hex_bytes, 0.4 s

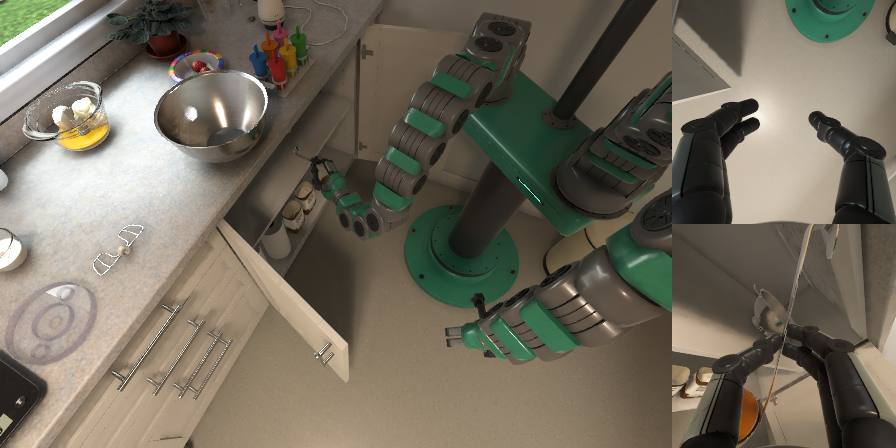R -97 853 716, -52 3 85, 52 -78 35, 0, tips 0 -9 146, 12 9 147, -12 3 146. L 282 831 164, 3 99 16, 100 -4 1, 55, tips 0 36 145, 12 -36 147, -12 -35 146. Camera 1395, -3 87 50, 100 4 0

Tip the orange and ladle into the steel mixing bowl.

908A8F58597B9DF8BFFFF8008008008008008008008008008008008008008008008FD800800800800800800800800800
